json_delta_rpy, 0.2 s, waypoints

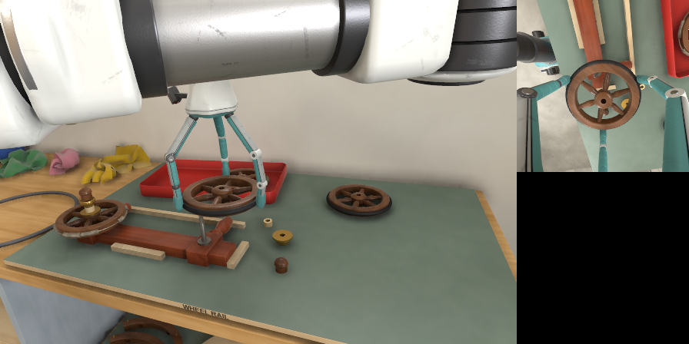R 421 -222 150, 0 0 -100, 76 -65 0, 142, tips 0 -76 200, 67 39 200, -68 39 200. Base. Camera -73 -492 415, 86 34 -38, 35 -94 -6

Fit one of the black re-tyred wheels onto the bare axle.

{"arm": {"position": {"x": -1.4, "y": 17.3, "z": -3.0}, "rotation": {"roll": 0.3, "pitch": 0.0, "yaw": 0.0}, "grip": 0.73, "thumb": {"thumb_x": 0.0, "thumb_y": 19.4, "thumb_z": 1.7}, "index": {"index_x": -25.6, "index_y": -15.4, "index_z": 2.0}, "middle": {"middle_x": 25.6, "middle_y": -15.4, "middle_z": 2.0}}, "base": {"forward": 0.0, "left": 0.2, "turn_left": 0.0}}
